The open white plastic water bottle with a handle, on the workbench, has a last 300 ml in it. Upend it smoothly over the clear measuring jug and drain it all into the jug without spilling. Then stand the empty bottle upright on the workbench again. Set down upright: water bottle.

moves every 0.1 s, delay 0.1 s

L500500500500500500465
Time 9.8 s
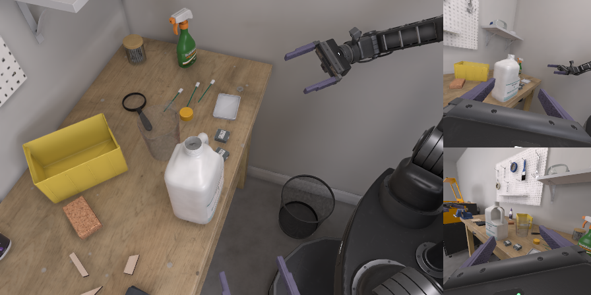C555 R555673436409507460459472587110e664619414 L514673297474507596596505526110e611653207

L498498504
L495496510
L491495517500501499500
L487493523
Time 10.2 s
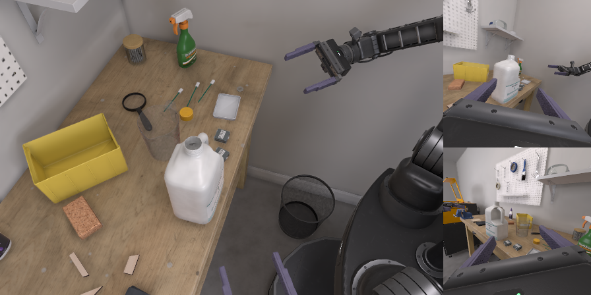C555 R555673436409507460459472587110e664619414 L512672300474507596597505526097e609653206

L484491527
L483490531499501499500
L481489535
L479488537500501499500e455496500
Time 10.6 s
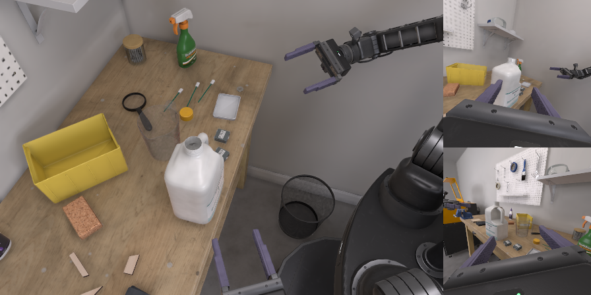C555 R555673436409507460459472587110e664619414 L505668313476508597597503523075e595650205

L478488537500501499500e453496503
L479488538e454493508
L480488537499500499500e456492512
L480489535499501499500e459492514
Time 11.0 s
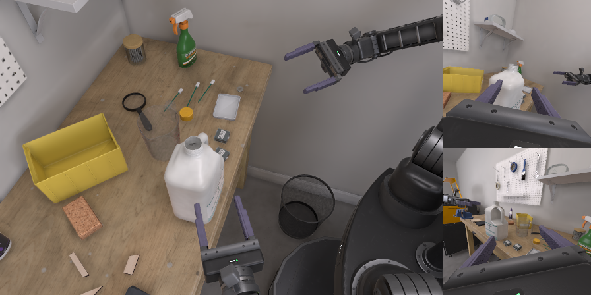C555 R555673436409507460460472587110e664619414 L496663330478509597598502522075e575647206

L482490532
L484491529500500499500
L487492523
L490494517500500499500
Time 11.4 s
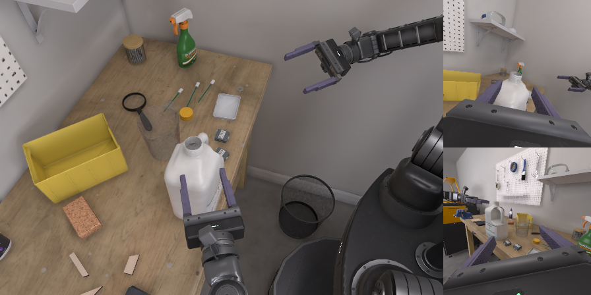C555 R555673436409507460460472587110e663619414 L488659344480510597598501520075e558644213

L494497510
L498498504
hold
hold
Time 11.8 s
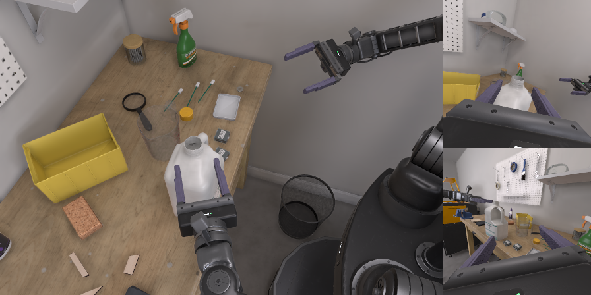C555 R554673436409507460459472587110e664619414 L486658348480510597598500520075e553642217

hold
hold
hold
L502499499
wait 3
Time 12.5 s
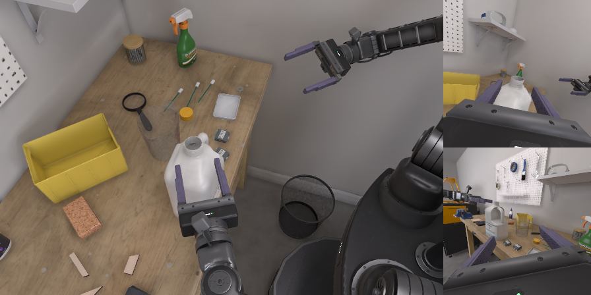C555 R554673436409507460459472587110e664619414 L486658348480510597598500520075e553642217

L500499499
R501498499
Re497501495 L501499499e502503501
Re496503493 Le503504502
Re494504491 Le504505503
Re493504490 Le504505503
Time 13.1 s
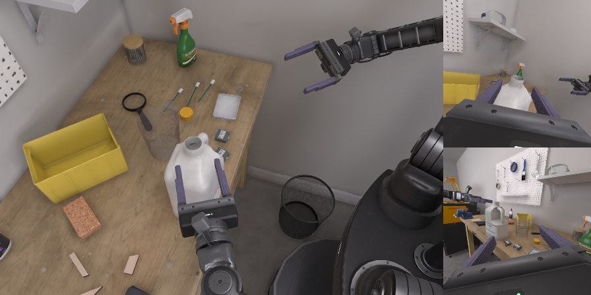C555 R555673436409507460459472587110e663619412 L486658348480511597598500520075e554643217

Re492506489 Le505506504
Re491506488 Le505507504
Re489506487 Le505508504
Re488506487 Le505508504
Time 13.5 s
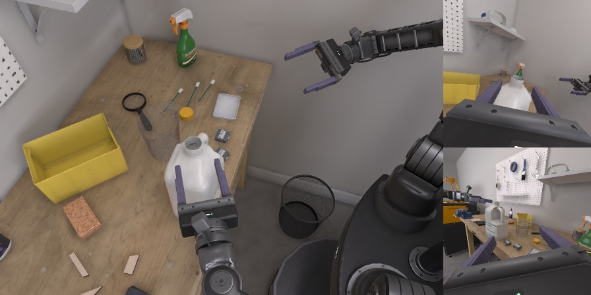C555 R555673436409507460459472587110e659621407 L486658348480511597598500520075e556646218

Re487507487 Le505508504
Re487507488 Le504508504
Re492508491 Le503507504
R501500500e499509495 Le503506503
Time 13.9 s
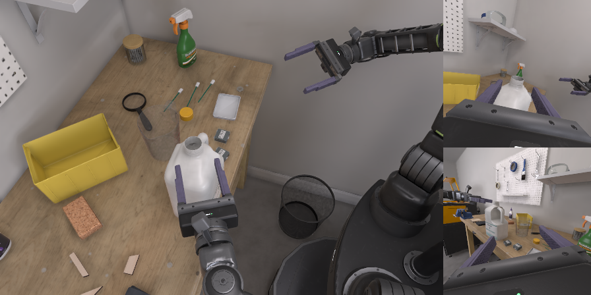C555 R555673436409507460459472587110e653624401 L486658348480511597598500520075e558649220

Re502508497 L501500500e502505502
R501500499 Le501504501
hold
Re504502501
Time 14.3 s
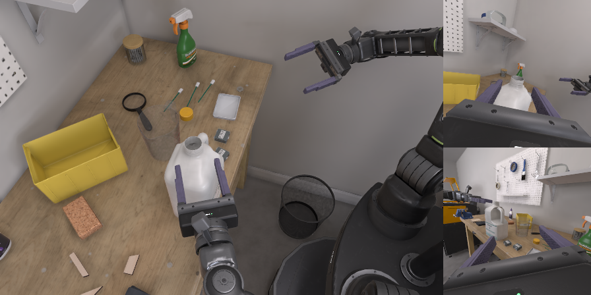C555 R555673436409507460459472587110e652627399 L486658348480510597598500520075e559651221

hold
hold
hold
hold
Le504492504
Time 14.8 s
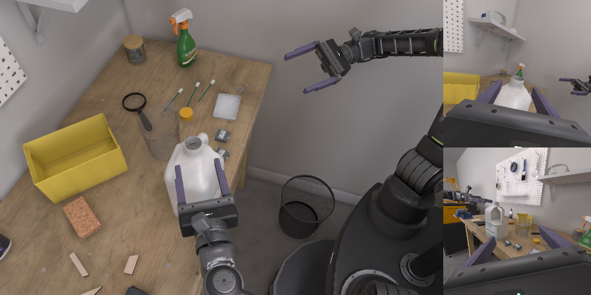C555 R555673436409507460459472587110e653627399 L486658348480510597598500520075e559651221

Le509483510
Le512478514
Le512476517
Le513475519
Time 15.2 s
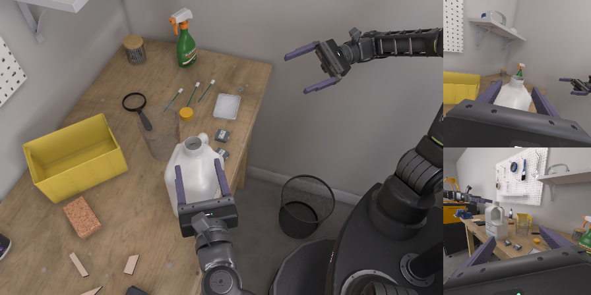C555 R555673436409507460459472587110e653627399 L486658348480510597598500520075e564642227

Le513476522
Le512477524
Le511478525
Le510481524
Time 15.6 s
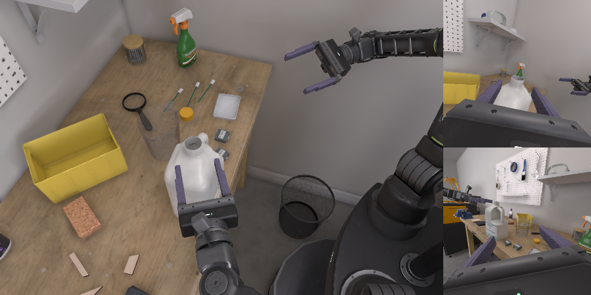C555 R555673436409507460459472587110e653627399 L486658348480511597598500520075e568634235

Le508485522
Le506488519
Le504491515
hold
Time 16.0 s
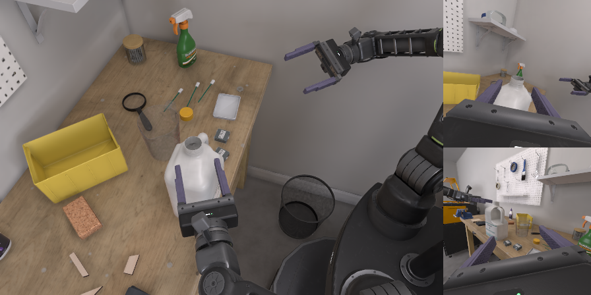C555 R555673436409507460459472587110e653627399 L486658348480511597598500520075e572627244

hold
hold
L499501506
L498502513
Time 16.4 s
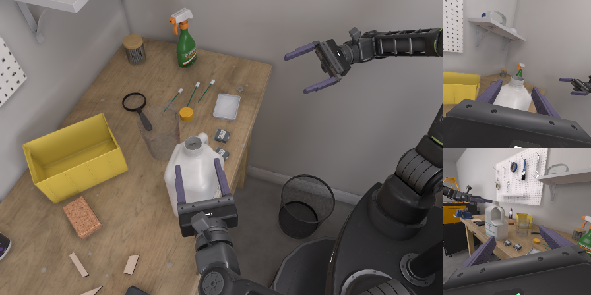C555 R555673436409507460459472587110e653627399 L486658348480510597598500520075e572626246

L496502521
L495502525500500500494
L495503526
L496503525500500500489
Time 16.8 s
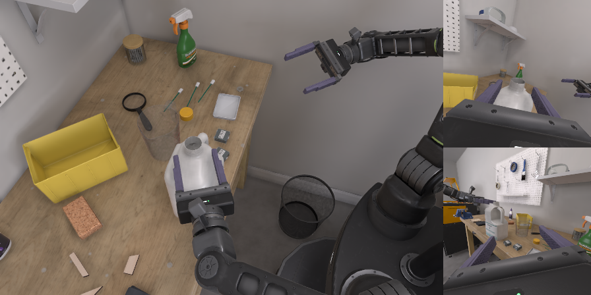C555 R555673436409507460460472587110e653627399 L484659357481511598598500520075e569624254

L497502520
L497501514500499500483
L498500508
L500499504
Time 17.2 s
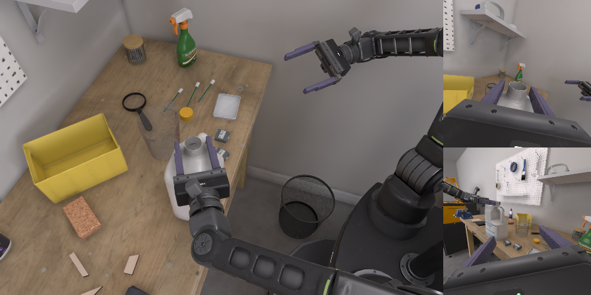C555 R555673436409507460459472587110e653627399 L482661367480511597598500520058e565622264

L501499501
hold
hold
L500499499501500500460
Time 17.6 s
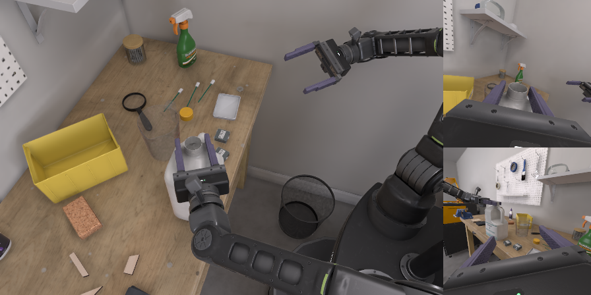C555 R555673436409507460459472587110e653627399 L482661368480511597598500520058e565622264

L500499499501500500460
L501499499500500500460
hold
L501499499500500501460
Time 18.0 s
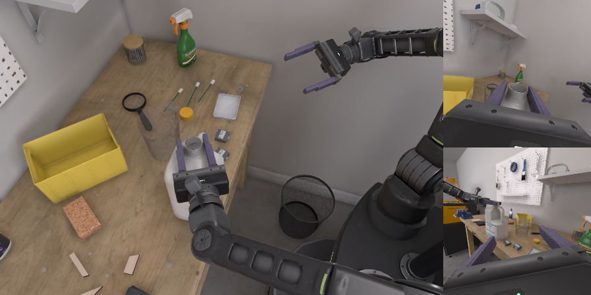C555 R555673436409507460459472587110e653627399 L482661368480510597598500520046e565622264

L501500499500500501460
L501500499500500500490
L501500499500500500490
L501500499500500500490
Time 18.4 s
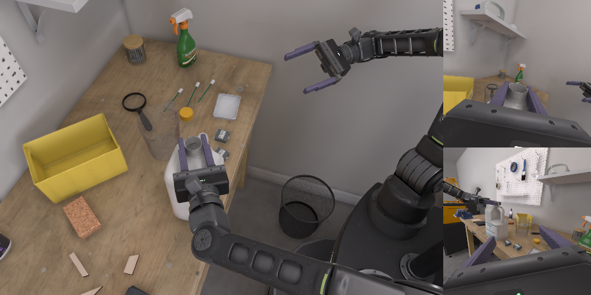C555 R555673436409507460459472587110e653627399 L482661368480510597598500520042e565622264

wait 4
L501495499
L501490499
L501481499
L501475499
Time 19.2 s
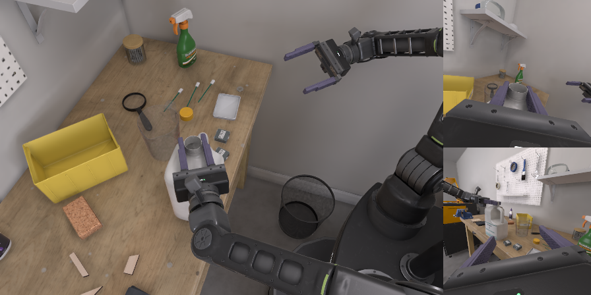C555 R554674436409507460459472587110e653627399 L482660368480511597598499520042e566622263

L500474501502500499500
L499475504502499496500
L498479508503499493500
L498481510504498491500
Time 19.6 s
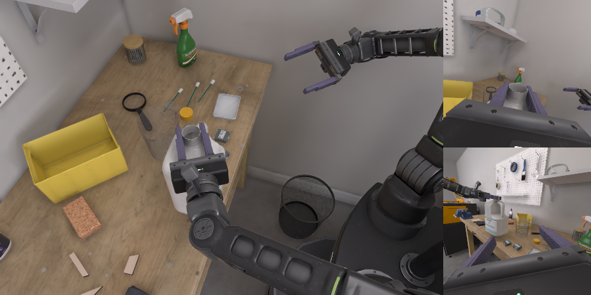C555 R555673436409507460459472587110e653627399 L482650369480511597598496520042e567623261

L496485512503497488500
L495488514503497486500
L495492517505497485500
L494495519505496484500
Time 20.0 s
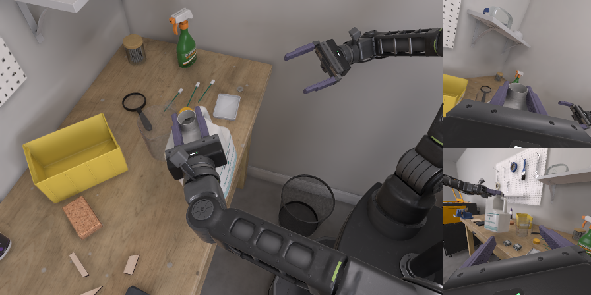C555 R555673436409507460459472587110e653627399 L480644374479511597595477523042e566622265

L493498520504496483500
L493501521505496482500
L492503522506496482500
L492506523505497482500
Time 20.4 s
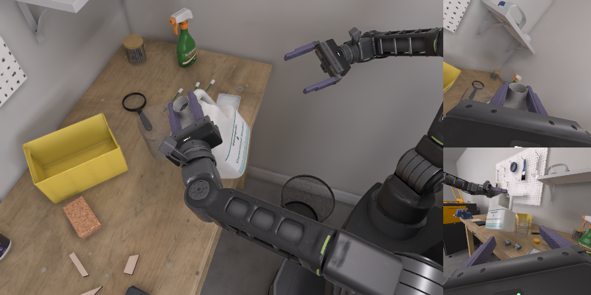C555 R555673436409507460460472587110e653627399 L477643384476508597584452525042e564622274

L491508523505497481500
L491509523506497481500
L491510523506496482500
L491511522506496482500
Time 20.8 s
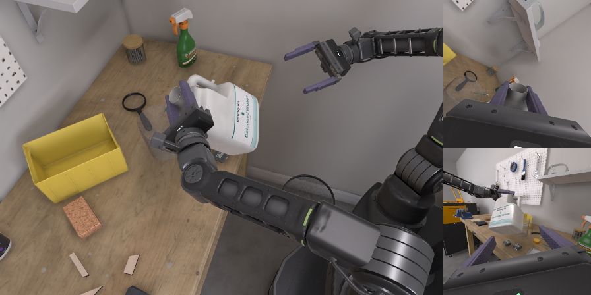C555 R555674436409507460460472587110e653627399 L473647395474507596567429523042e560623285

L491512521507497481500e493508525
L490513520507497481500
L491514519507497483500
L491513516507497484500
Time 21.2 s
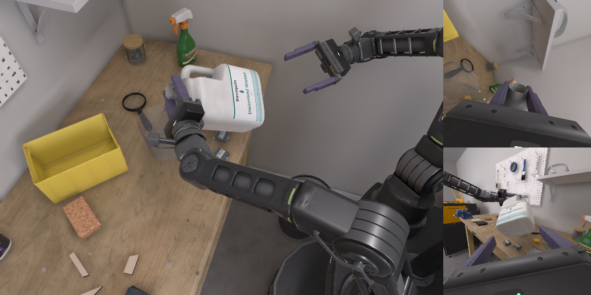C555 R555674436409507460459472587110e652627399 L467654407470504595542411517042e555628298

L492513514506497485500
L491512512505497487500
L493511509505498490500
L494508506504499492500
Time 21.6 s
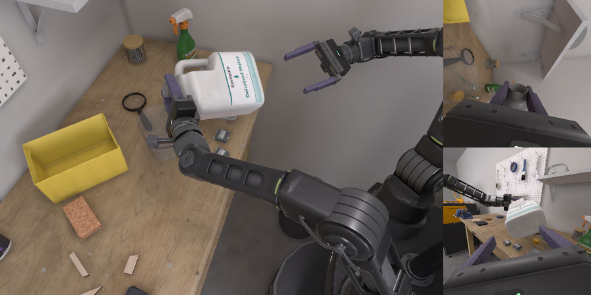C555 R555674436409507460459472587110e652627399 L463660413466503594526404512042e553631303

L498504502
hold
L501498498
L501498499502500497500
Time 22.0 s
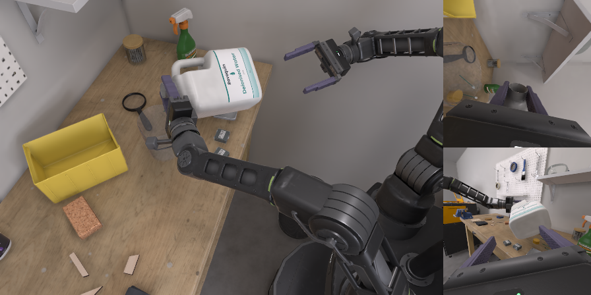C555 R555674436409507460459472587110e652627399 L462662415466502594522403510042e551633305

hold
L501498498502500496500
L501498498
hold
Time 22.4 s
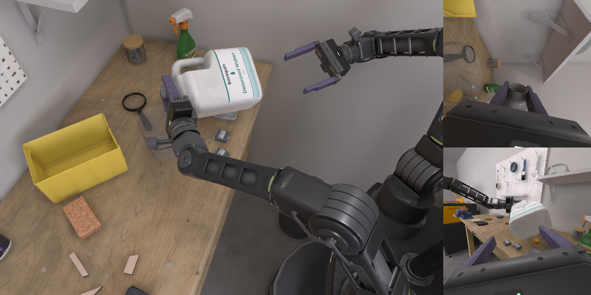C555 R555674436409507460459472587110e652627399 L462662415466502594521403510042e551633305

L500499498501500497500
L500500498502500495500
L499502498503500493500
L499505498505500490500
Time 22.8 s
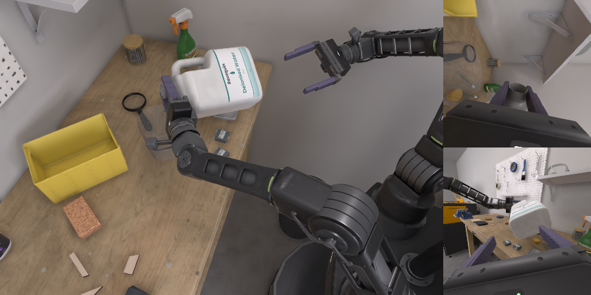C555 R555674436409507460459472587110e652627399 L462663415466502594519402509042e551633305

L498507497506500487500
L498509497507500485500
L497510496508500484500
L497509496508500483500
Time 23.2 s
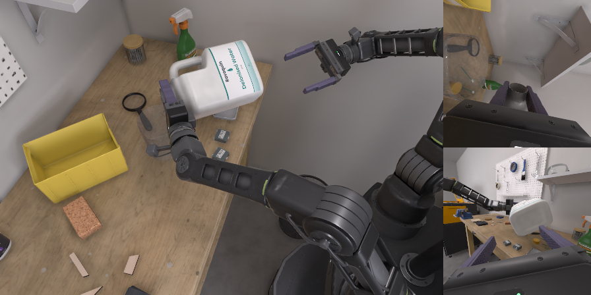C555 R555674436409507460459472587110e652627399 L461666414466501594504400502042e548634305

L497508497507500484500e495505504
L498506497507500486500
L498505497506500487500
L498503497505500489500
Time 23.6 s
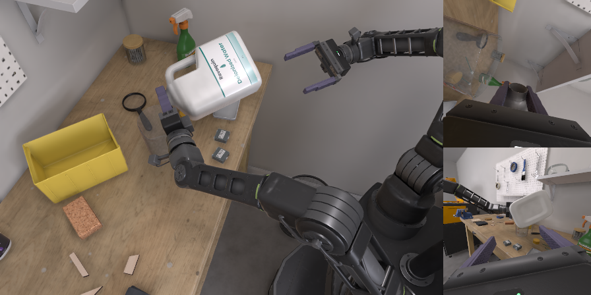C555 R555674436409507460459472587110e652627399 L459671413466498594481402491042e545637306

L499501498504500491500
L500500498504500492500
L499500498504500492500
L499501498504500492500
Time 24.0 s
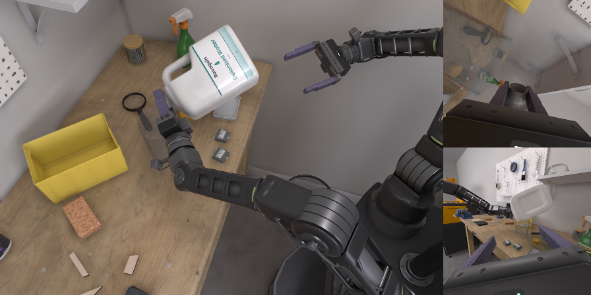C555 R555674436409507460459472587110e653627399 L458672413466497594471405486042e544637306

L500500498503500493500
L500500498503500493500
L499499498504500492500
L499500498504500492500
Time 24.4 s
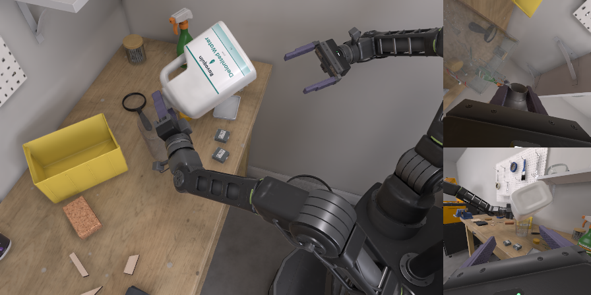C555 R555674436409507460459472587110e653627399 L457673413465496594461410482042e543638305

L499499498504500493500
L500499498504500493500
L500498498503500492500
L499498498503500492500
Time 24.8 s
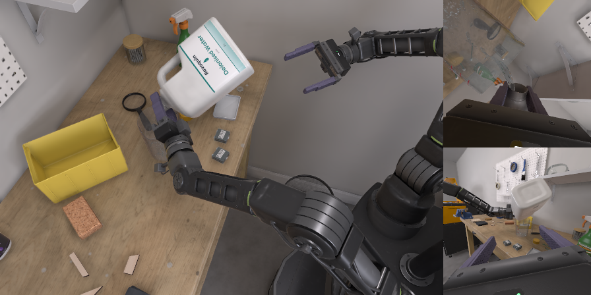C555 R555674436409507460459472587110e653627399 L457674413465495593453415477042e542639305

L499498497504500493500
L499499497504500493500
L499499498504500493500
L499498499503500493500
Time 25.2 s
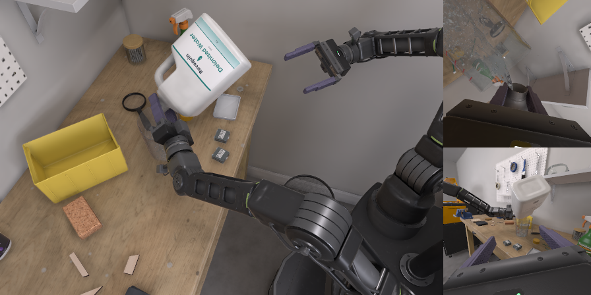C555 R555674436409507460459472587110e653627399 L456674412464494593446420474042e541639304

L500498498503500493500
L500498498504500493500
L499499498504500492500
L499499498504500491500e494502494
